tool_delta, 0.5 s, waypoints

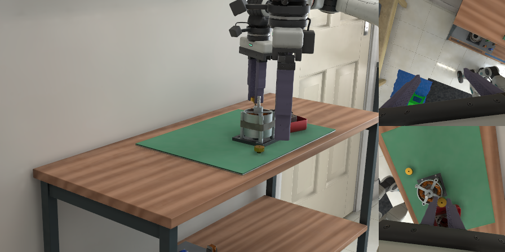R 196 424 1743, 0 100 0, -44 0 90, 25. L 166 298 1054, 0 100 0, 13 0 99, 128. Base. Camera 1343, 0 28 96, 100 -2 0

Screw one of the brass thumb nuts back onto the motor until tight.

R500500512500500500475 L500500500 B500500500
